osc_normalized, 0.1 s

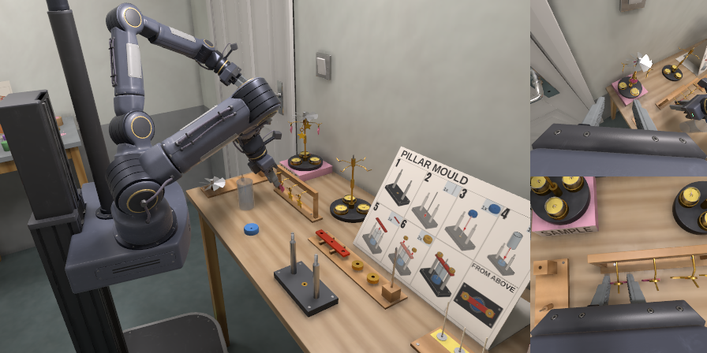R 486 93 64, 41 8 -91, 18 -98 0, 29. L 508 396 308, 68 -32 -66, -43 -90 0, 50. Camera 123 -1080 699, 24 86 -45, 95 -30 -6

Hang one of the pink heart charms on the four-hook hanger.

[-0.011, -0.009, 0.013, 0.000, 0.000, 0.000, 0.52, 0.000, 0.000, 0.000, 0.000, 0.000, 0.000, 0.09]
